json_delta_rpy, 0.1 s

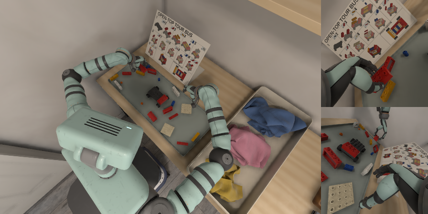R 603 53 98, 0 0 -100, 22 98 0, 74, tips 12 -4 104, 20 82 105, 6 82 105. L 549 417 90, 0 0 -100, -100 -5 0, 26, tips 13 -20 104, 21 -58 105, 5 -58 105. Base. Camera 227 -146 897, 24 31 -92, 72 -69 -4

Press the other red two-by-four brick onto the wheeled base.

{"left": {"position": {"x": -2.6, "y": -7.2, "z": 0.7}, "rotation": {"roll": 0.1, "pitch": 0.0, "yaw": -4.1}, "grip": 0.14}}
